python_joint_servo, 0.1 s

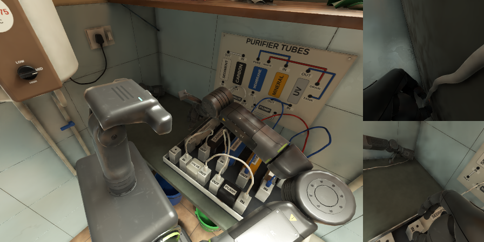R joints 116 13 -77 102 -80 63 -129, 347 148 1124, -25 21 -95, 63 77 0, 31, tips 16 24 124, 24 70 125, 6 70 125, -10 40 66, -21 39 60. L joints 75 83 -83 57 141 -19 -120, 526 761 911, 50 68 -54, -80 59 0, 2, tips 15 -34 124, 16 -59 126, 7 -44 66, -10 -40 59, -21 -40 53. Torso joints 239. Base. Camera 28 -249 1569, 43 63 -65, 82 -57 0
right.servo_j([2.018, 0.232, -1.350, 1.773, -1.400, 1.103, -2.258])
right.gripper.move(0.031)
right.move_thumb(0.016, 0.024, 0.124)
right.move_index(0.024, 0.070, 0.125)
right.move_middle(0.006, 0.070, 0.125)
right.move_ring(-0.010, 0.040, 0.066)
right.move_little(-0.021, 0.039, 0.060)
left.servo_j([1.304, 1.444, -1.456, 0.995, 2.464, -0.328, -2.088])
left.gripper.move(0.002)
left.move_thumb(0.015, -0.034, 0.124)
left.move_index(0.016, -0.059, 0.126)
left.move_middle(0.007, -0.044, 0.066)
left.move_ring(-0.010, -0.040, 0.059)
left.move_little(-0.021, -0.040, 0.053)
torso.move(0.239)
base.move(0.000, 0.000, 0.000)

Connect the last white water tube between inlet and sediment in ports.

right.gripper.move(0.030)
right.move_thumb(0.015, 0.023, 0.124)
right.move_middle(0.006, 0.069, 0.125)
right.move_ring(-0.010, 0.041, 0.066)
right.move_little(-0.021, 0.039, 0.059)
left.servo_j([1.305, 1.446, -1.455, 1.005, 2.458, -0.329, -2.085])
left.gripper.move(0.000)
left.move_thumb(0.016, -0.049, 0.119)
left.move_index(0.019, -0.042, 0.120)
left.move_middle(0.007, -0.044, 0.063)
left.move_ring(-0.010, -0.041, 0.057)
left.move_little(-0.021, -0.041, 0.051)
